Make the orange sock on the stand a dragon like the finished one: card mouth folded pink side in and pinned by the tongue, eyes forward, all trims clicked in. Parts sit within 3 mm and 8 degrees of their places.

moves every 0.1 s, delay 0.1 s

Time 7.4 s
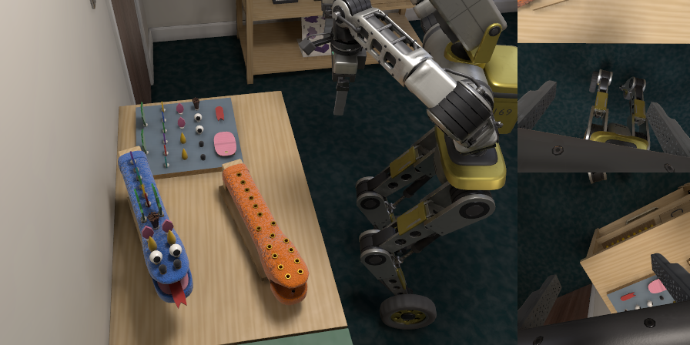C549 R545694545500600500492500400110e589653602 L543688467500600500508500600110e585647410

hold
B500500502
B500500508
B500500516
B500500524
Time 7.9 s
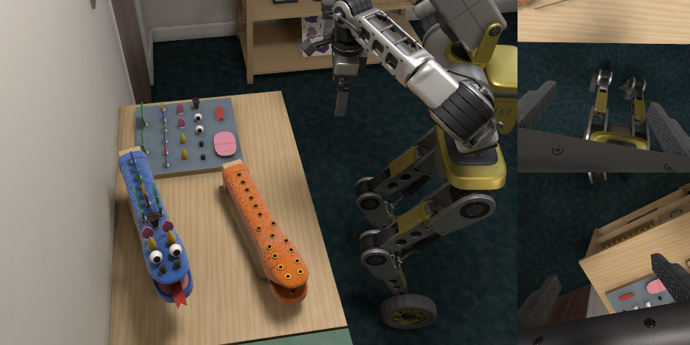C549 R545694544500600500494500400110e588653601 L544688466500600500506500600110e586647409

R500500499 B500500532
L500500499 B500500540
B500500546
B500500552
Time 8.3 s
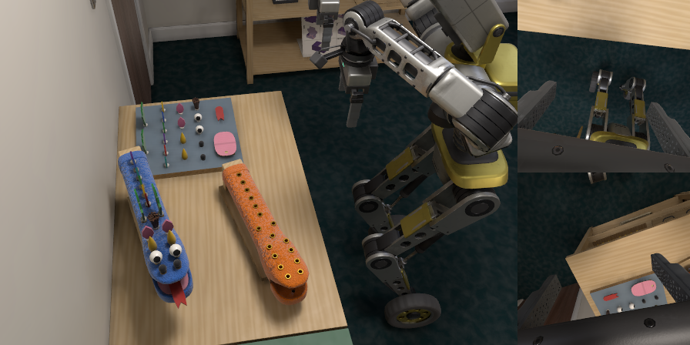C549 R541694534500600500505500400110e579653596 L549688456500600500496500600110e595647405

B500500559
B500500564
R500500499 B500500569
L501500500 B500500573
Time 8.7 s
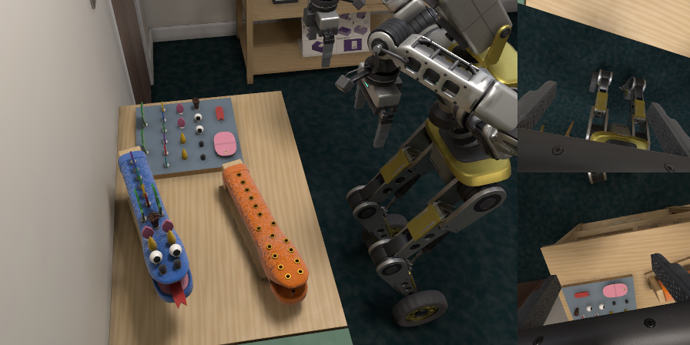C549 R537694515500600500523500403110e564653584 L559688440500600500477500597110e613647399

B500500576
B500500578
B500500581
B500500582
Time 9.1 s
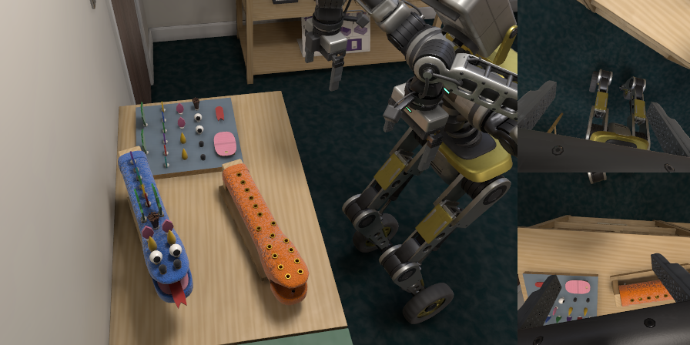C549 R537694491500600500545500411110e547653565 L576688424500600500455500589110e638647396

B500500582
B500500581
B500500580
B500500578
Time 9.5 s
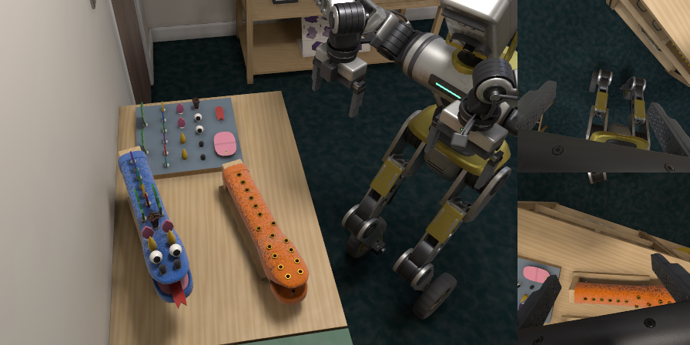C549 R544694466500600500566500425110e535653540 L598688411500600500434500575110e665647400

B500500575
B500500571
B500500566
B500500561
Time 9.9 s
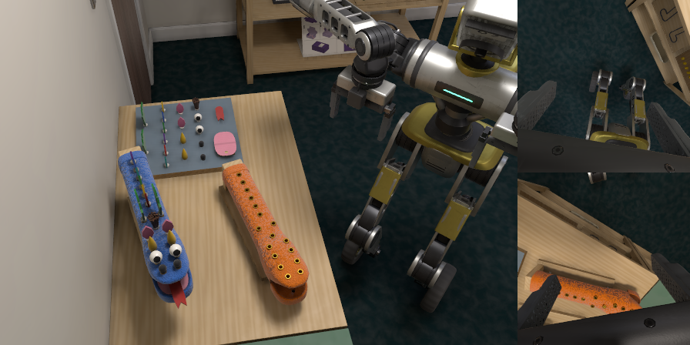C549 R555694446500600500581500442110e529653515 L620688404500600500419500558110e689647409

B500500556
B500500550
B500500543
B500500536
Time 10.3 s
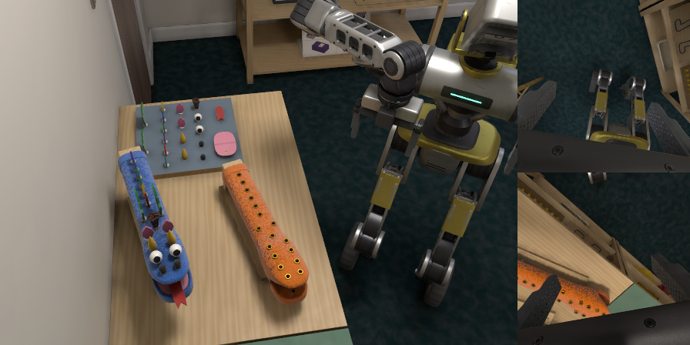C549 R565694433500600500590500456110e529653496 L637688403500600500410500544110e704647419

L499500500 B500500529
R499500500 B500500521
B500500513
R499500501 L499500500
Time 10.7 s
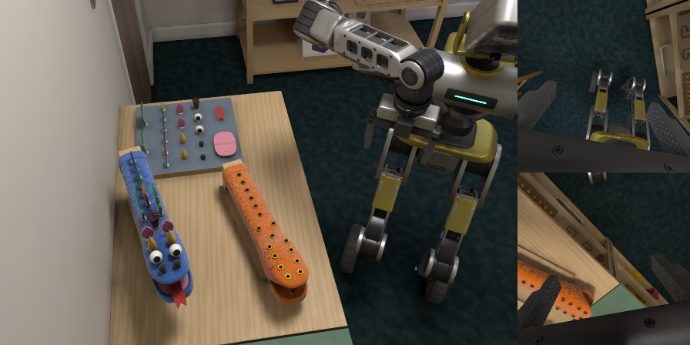C549 R571694428500600500593500463110e530653486 L645688403500600500407500537110e712647426

B507500500
B518500499
B532500500
B543500500
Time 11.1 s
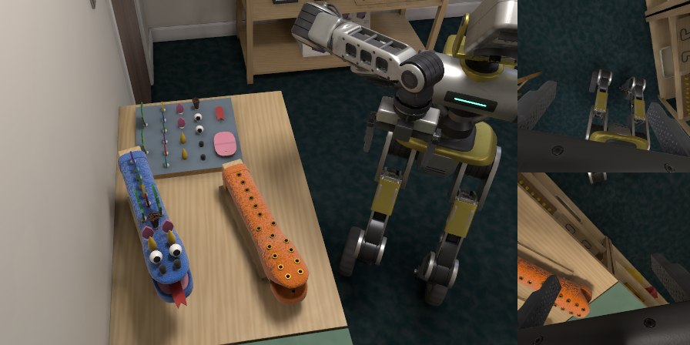C549 R569694424500600500593500464110e529653483 L643688399500600500407500537110e711647423

B552500500
B558500500
B561500499
B562500499
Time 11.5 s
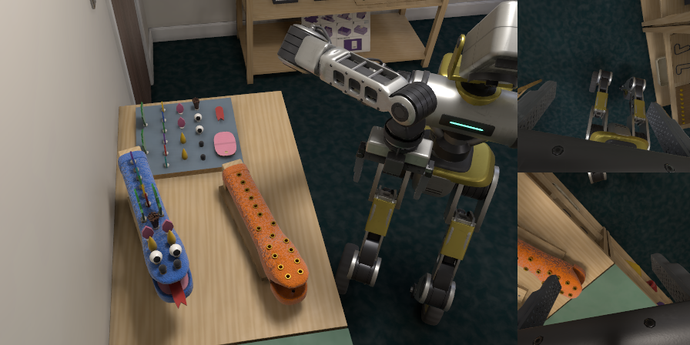C549 R561694401500600500593500463110e521653462 L635688377500600500407500537110e703647403

B560500500
B554500500
B546500500
B536500500
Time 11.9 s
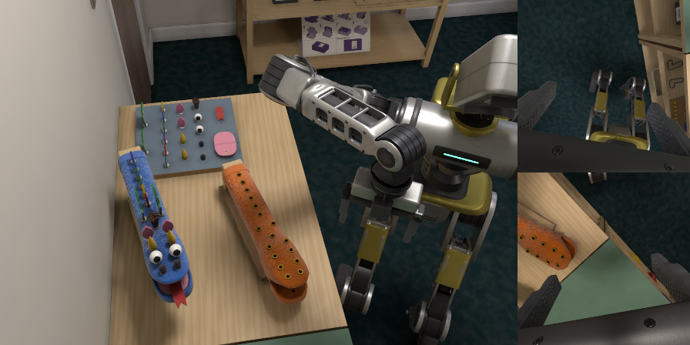C549 R551694377500600500593500463110e511653438 L625688353500600500407500537110e693647378

B524500500
B511500499
B503500493
B502500480
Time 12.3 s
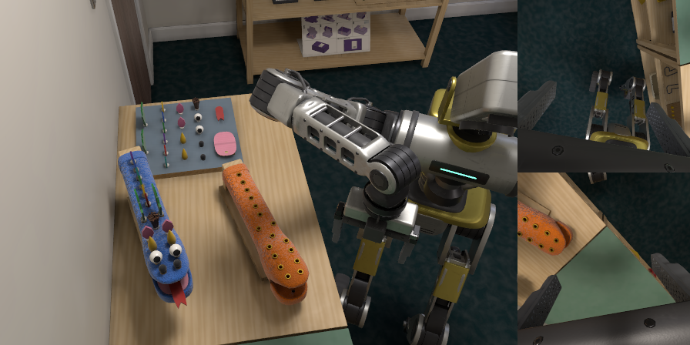C549 R547694369500600500593500463110e507653427 L621688344500600500407500537110e689647367

L499500500 B505500462
R498501499 B508500448
R498500500 B509499439
B509499437
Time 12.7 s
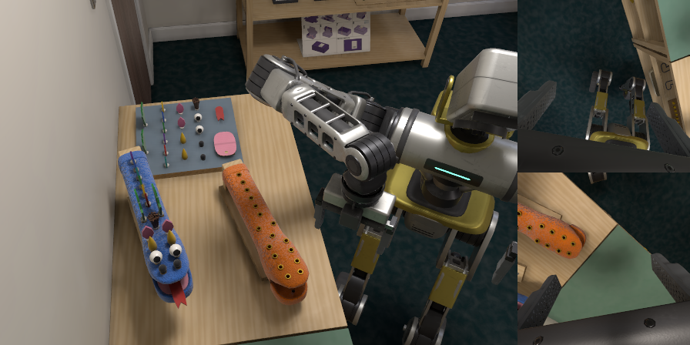C549 R538694376500600500588500452110e505653437 L608688342500600500412500548110e679647358

B509500441
L500500500 B508500450
B505500465
B502500483
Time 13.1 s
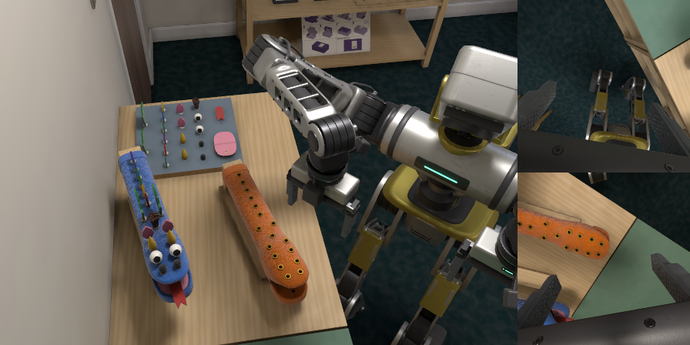C549 R525694387500600500578500438110e503653454 L589688342500600500422500562110e661647345

hold
R502500499 L502500499
hold
hold
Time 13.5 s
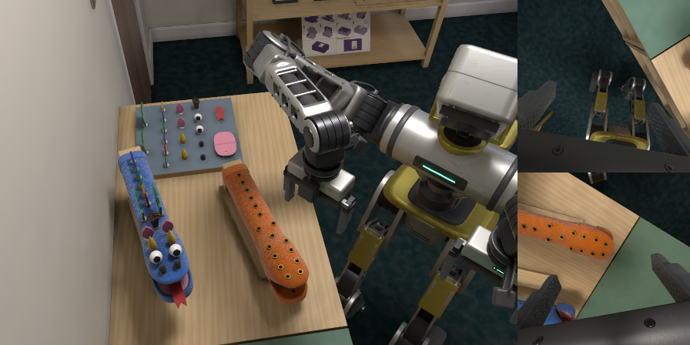C549 R525694388500600500577500437110e503653456 L587688342500600500423500564110e658647343

hold
R495505511500504500466
R490510523500509500500
R485514532500514500500
R483517536500517500500
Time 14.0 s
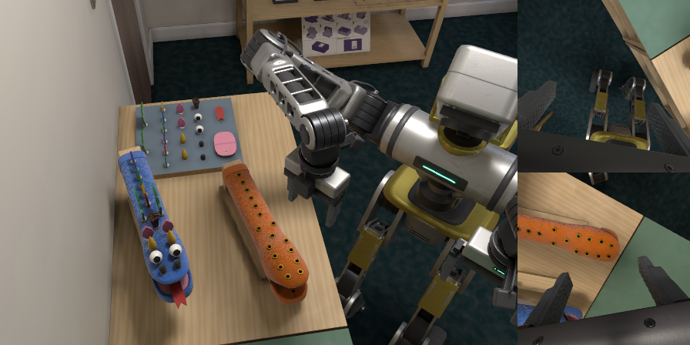C549 R523696393500600500573500432076e501654461 L587688342500600500423500564110e658647343

R483517537500519500500e492515540
R484516536500519500500e495516539
R485516535500518500500e495520536
R485515533501518500500e496521534
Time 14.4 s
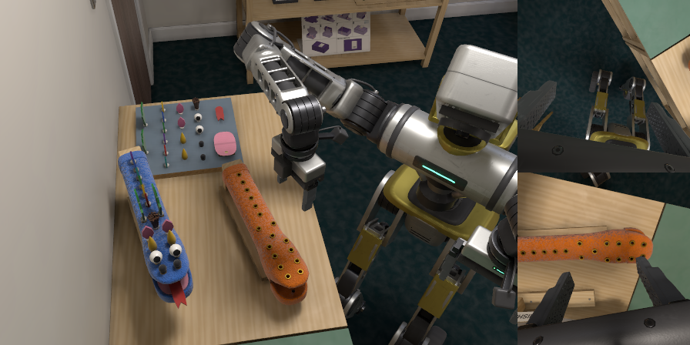C549 R516703409500600499551499414076e498661478 L587688342500600500423500564110e658647343

R485514532501518500500
R485514531501519500500
R486514531500519500500
R486513530500518500500
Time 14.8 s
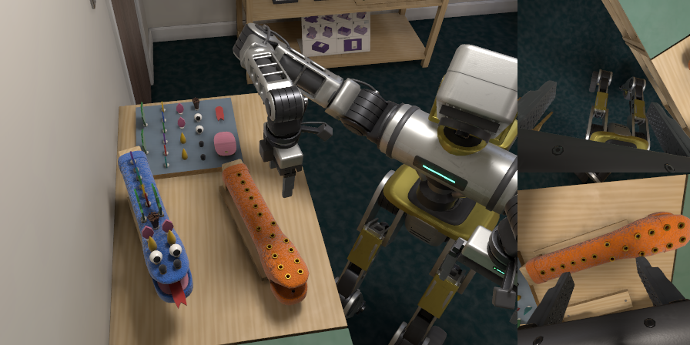C549 R509710424500600500525500403076e497672493 L587688342500600500423500564110e658647343

R487514530501518500500
R487514529501518500500
R487513529500518500500
R487512527500518500500
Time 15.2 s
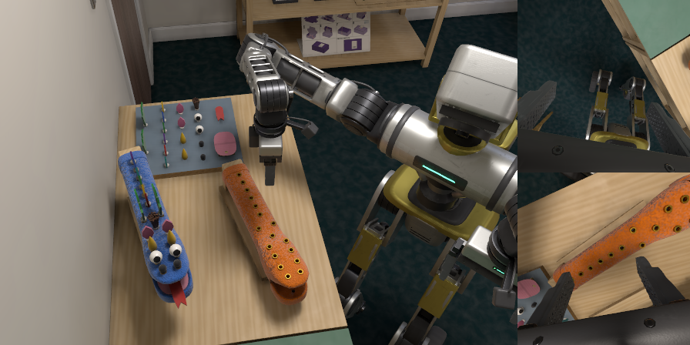C549 R503716437500600500498500400076e498687505 L587688342500600500423500564110e658647343

R491509519500513500500
R495505511501507500500
R497503507501505500500
R497504507500504500500e505503507 Le499500500
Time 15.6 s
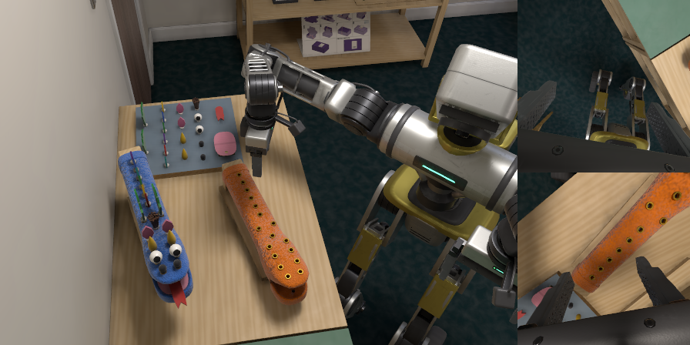C549 R500720446501600499478499402076e501698511 L587688342500600500423500564110e658647343

R496504508500504501500e507501508
R496504509501505501500e508500510 Le500500499
R496504510500506500500e508502509
R495505512500507500500e508504511
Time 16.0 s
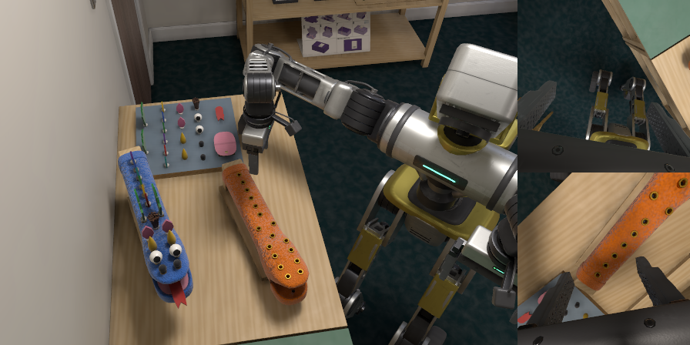C549 R498722449500600500472500404076e503699513 L587688342500600500423500564110e658647343

R491508519500512500500e514507516
R488512526500517500500e521507522
R487513529500518500500e525505524
R487513529500518500500e526500522
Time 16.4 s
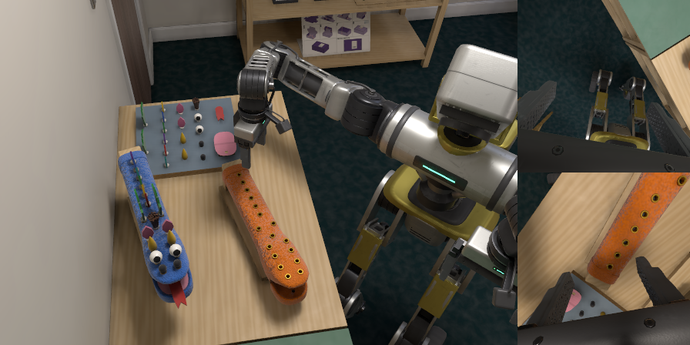C549 R495725457500600499455500411076e510702521 L587688342500600500423500564110e658647343

R487514529500519500500e528495522
R487515529500519500500e528491520
R486516530500518500500e529487517
R486518530500518500500e527484514
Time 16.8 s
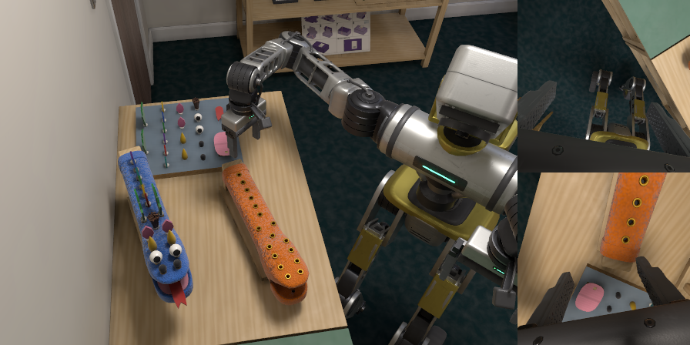C549 R489731470500600499432500427076e522700530 L587688342500600500423500564110e658648343

R486519530501518500500e524486512
R486520530501518501500e520492509
R486522531500519501500
R486524532500519500500
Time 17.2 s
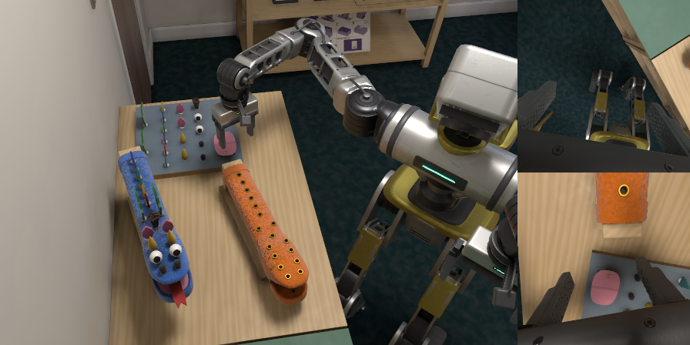C549 R483740483500600500414500449076e533694535 L587688342500600500423500564110e658647343

R485525533500518500500
R485524532500517500500
R487520527500514500500
R491515520500509501500
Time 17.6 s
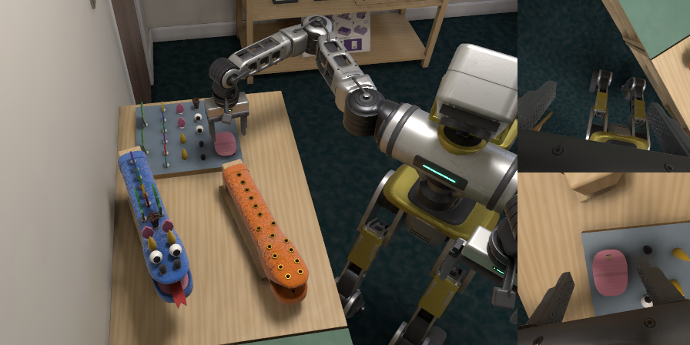C549 R477751498500600500403500474076e538694537 L587688342500600500423500564110e658647343

R496507510501504501500
R499501503
R499500500500500500500
hold
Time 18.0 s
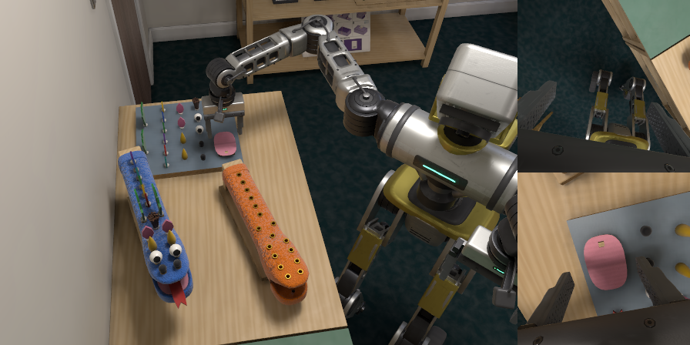C549 R475755504500600500401500483076e538693537 L587688342500600500423500564110e658647343

hold
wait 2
R500499499
hold
R500500499
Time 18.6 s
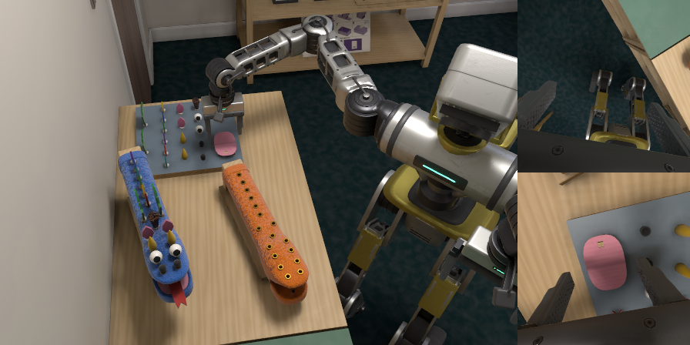C549 R474755503500600500401500483076e538693537 L587688342500600500423500564110e658647343

hold
hold
R501510501e500504500
R501520501500501500500e499507500
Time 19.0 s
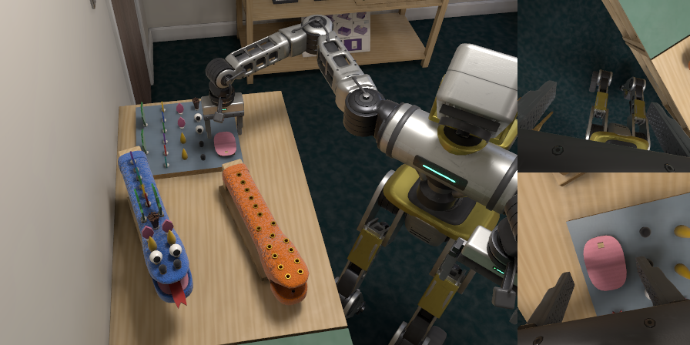C549 R474755503500600500401500483076e538693537 L587688342500600500423500564110e658647343

R500526501
R500527501
R500524501
R500518500
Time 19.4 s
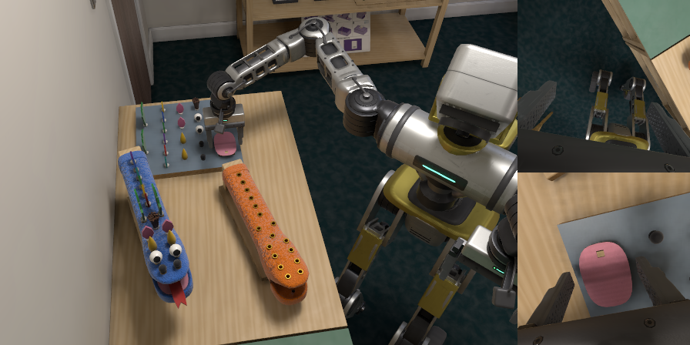C549 R475766504500600500401500484076e537695537 L587688342500600500423500564110e658647343

R500509500
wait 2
R500500500
hold
R500500500500500500483 L498503501501500501460
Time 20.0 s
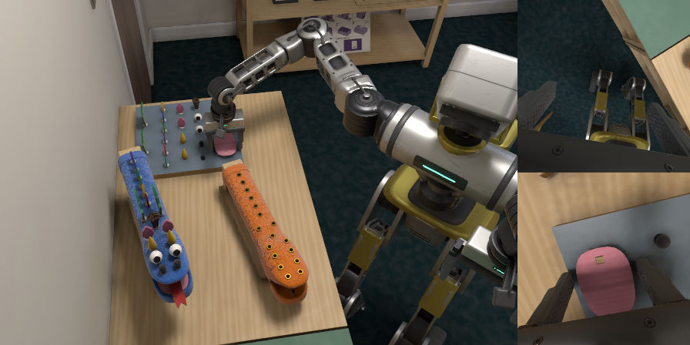C549 R475770504500600500401500484076e536696536 L587688342500600500423500564110e658647343

L496507502502501502460
L493512503504502502460
L490517504505502504476
R501494499500500500496 L487521506507503505500
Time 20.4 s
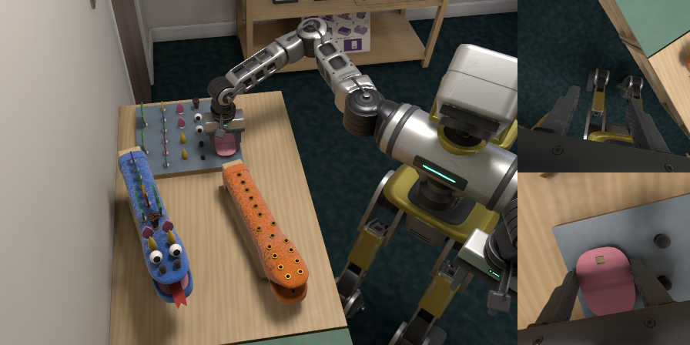C549 R475770504500600500401500484062e536696536 L586691343498600504424496565055e658649341

R503483497 L485523507508503506500
R507473489e505499502 L484525507509504507500e499513490
R512467478500499499500e503499501 L484525507510504508500e500514490
R517464471500498500500e501499500 L484525508511504508500
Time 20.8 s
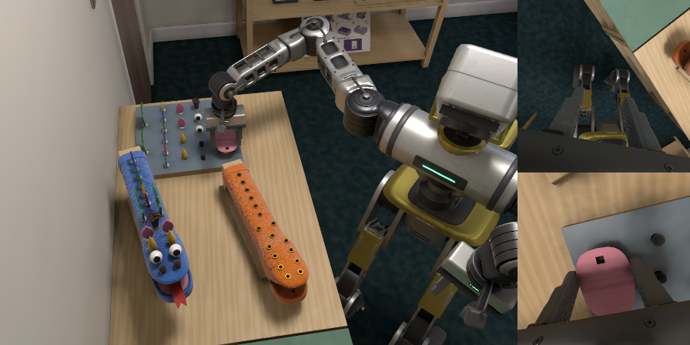C549 R476763501500600500401500484062e538695537 L579701346490598515428482567046e657654337

R519464467500497500500 L484524508511505509500
R520466465500497499500 L485523507510505509500
R520468465500498499500 L485523507510504508500
R521472463500498500500 L485523507511504508500
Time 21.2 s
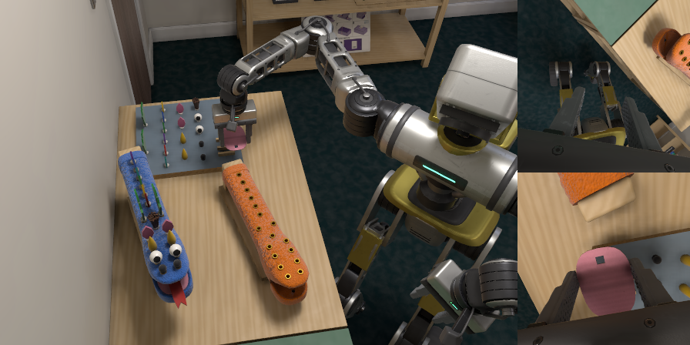C549 R484747487500600500402500480062e537694536 L572712349479592532436462567046e656662331

R523477460500497500500e477502490 L486522507511504508500
R524484457500497499500e471503487 L486521507510504509500
R525491456500497499500e466504482 L486521507510504509500
R526496455500497500500 L486521507511504508500
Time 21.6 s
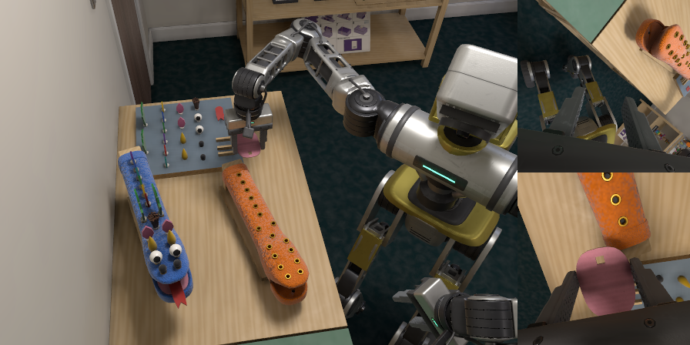C549 R493737470500600500403500476062e527694532 L566721352471583548446444563046e654672326

R526497454499497500500 L486521506511504508500
R526498454499497499500 L486521506510505508500
R526499454500497499500 L486521507510505508500
R525499454500497500500 L486522507511504508500e489537493
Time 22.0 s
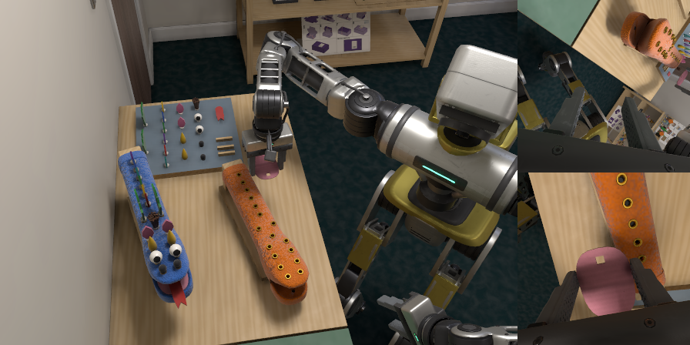C549 R505735449500600500404500471062e509696520 L560731355466570563458429556046e650683322

R526499454 L485522506511504508500e489543495
R526499454499498500500e468508436 L486523506510504509500e489545498
R526498454499497500500e476503434 L485523507510504508500e488546501
R527498454500497500500e483499433 L486523507510504508500e485544504
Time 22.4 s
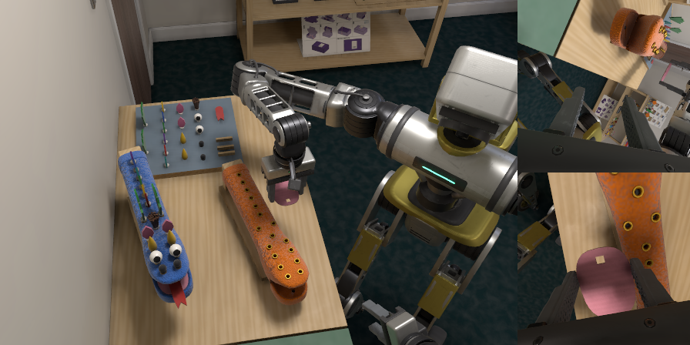C549 R516735429500600500405500468062e491700494 L553741359463554576471416546046e645700320

R526499454500497499500e490494436 L486524507510504507500e485543507
R526498455e497486442 L487521505508503506500e485539509
R525498456499498500500e502484445 L489518505506502506500e487531509
R522499461499498500500e506489452 L491515504505502505500e489522508
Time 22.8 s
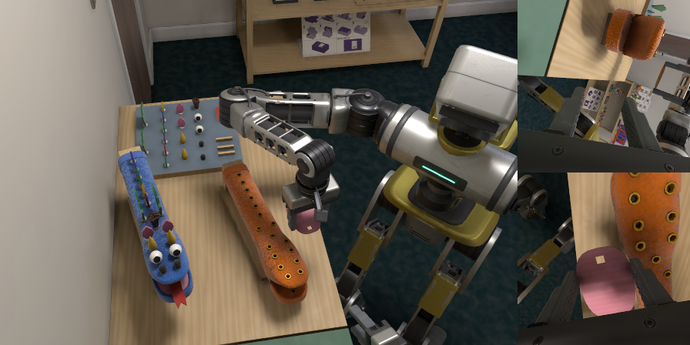C549 R527734409500600501407501464062e486697465 L547751361463538585482408534046e639719323

R518499469499498500500 L493512503504502503500e490516507
R511499481 L495508502503501502500e493511505
R505500492 L498504502e498506503
hold
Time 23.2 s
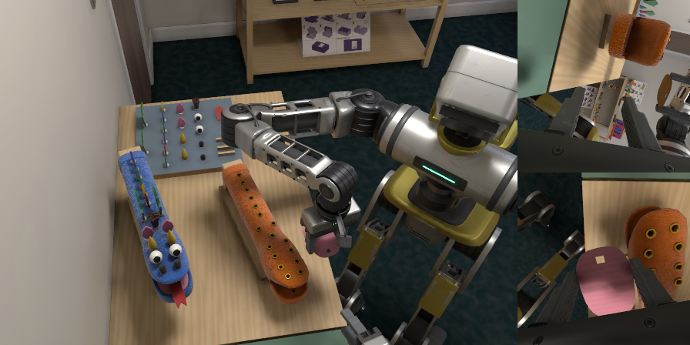C549 R535733395500600500408500462062e488694448 L544756363464531588489405528046e634727327

hold
hold
hold
hold
R499500501
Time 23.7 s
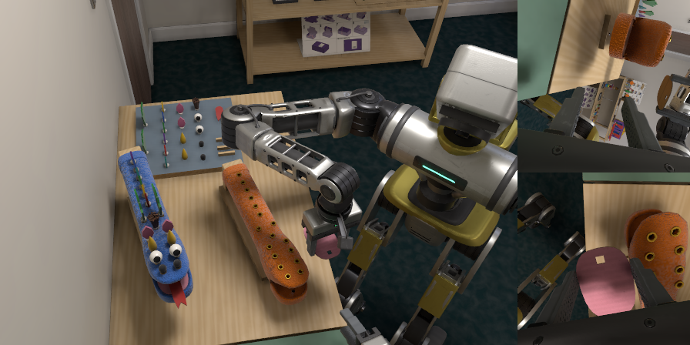C549 R535734395500600500408500462062e488694448 L544756363463530588489405528046e634727327

hold
hold
hold
R497501490 L497500498
R494501479 L494500497
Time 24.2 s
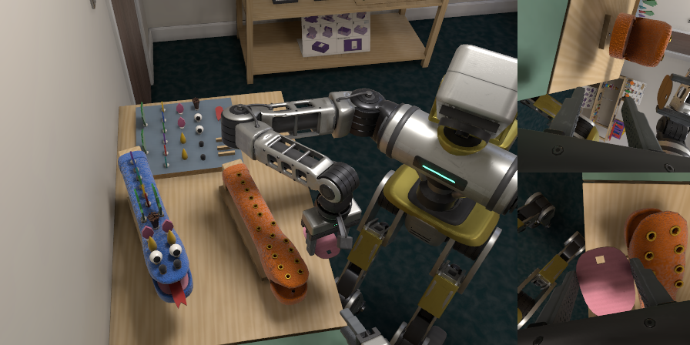C549 R535734395500600500408500462062e488694448 L544756363463531588489405528046e634727327

R492502469 L491501497
R490503462 L490501497
R489505457 L489501495
R488506457500499500500 L488501495
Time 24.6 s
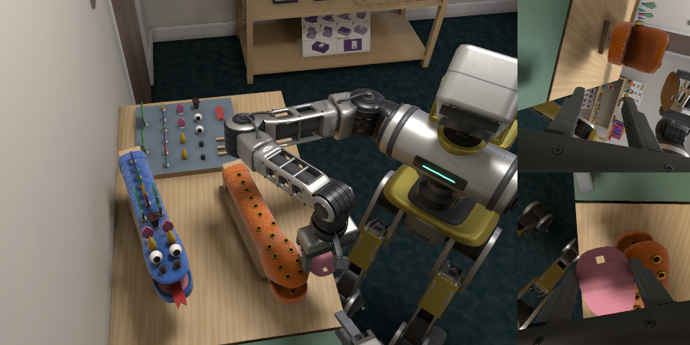C549 R531734382500600500408500462062e491694440 L541757362463531588489405528046e630727328

R487510464 L486502495e483504506
R487516473 L485502494e481504507
R491522486 L486502495500500499500e483502507
R496526498 L487501495
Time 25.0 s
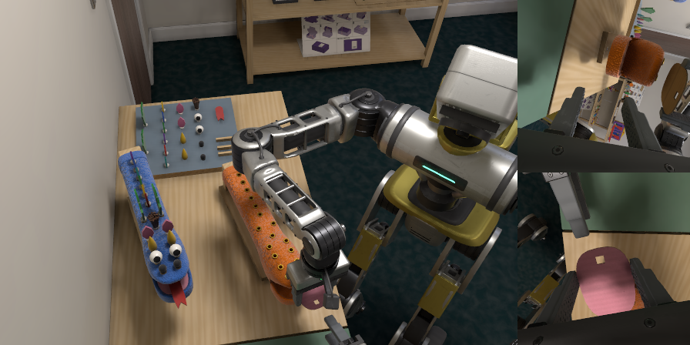C549 R525739367500600501408501461062e495696431 L535757359464530588488405528046e623728330

R497525506 L489501496
R496523511 L490501497
R494522516 L492501497
R492521519 L493501498
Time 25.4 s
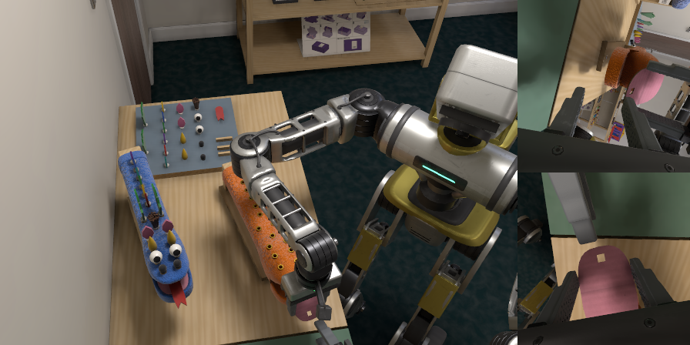C549 R523750368500600500408500461063e493701433 L530758358464531588488405528046e617728333

R492515518 L493501506
R494508514 L493502514
R496504510 L491503521
R497502507 L489505526
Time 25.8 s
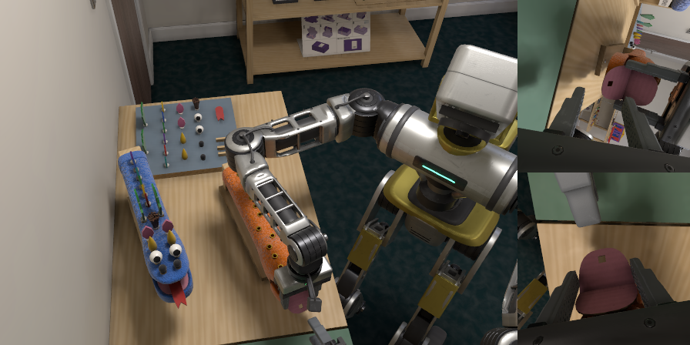C549 R520756376500600500408500461062e490705441 L527758360464531588488405528046e614728334

L488505528
L488504527e495502505
R500501501 L490504523
L492503516
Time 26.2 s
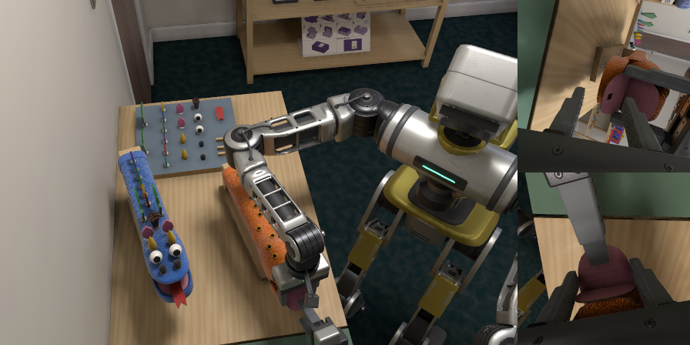C549 R520757377500600500408500461062e490705443 L522760372464531588488405528046e611731337

L496502509
hold
hold
hold
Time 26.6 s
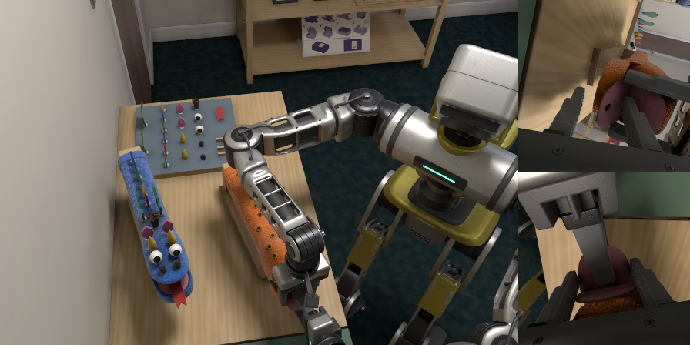C549 R520757377500600500408500461062e490705443 L520761376464531588488405528046e610731338

R500501500500500500512 L499501502500499500500
L498501504
L498502505
R500498500 L498502506
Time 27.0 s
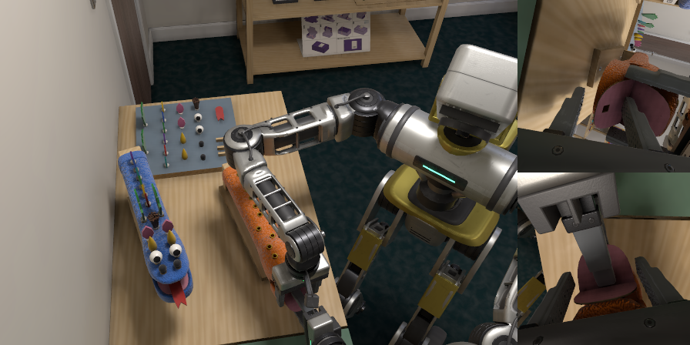C549 R520757377500600500408500461074e490705443 L519761377463531588488405528046e610732338

R500492500 L497503509499500500500
R500485500 L495504512
R500478500 L494504515
R499476500 L494504514
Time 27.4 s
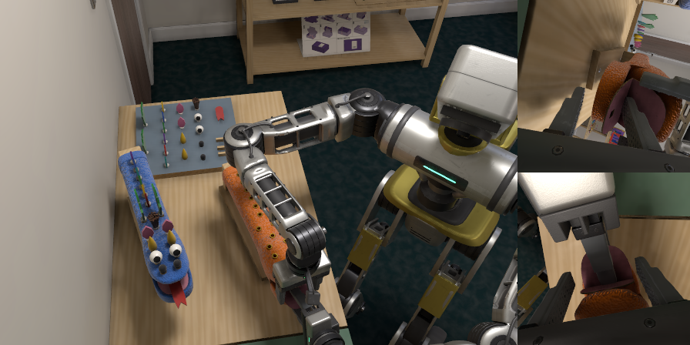C549 R520753377500600500408500461074e490704443 L518762379462531587488405528046e610732339

R499484501 L498503507
L501504499
L502506497
L502510497
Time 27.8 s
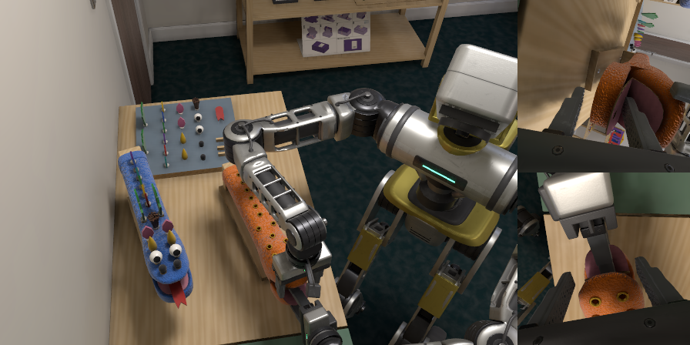C549 R520747378500600500408500461074e490701443 L518762381463530588488405528047e609733340

L500510501
L499509505
L497508508
L496508510
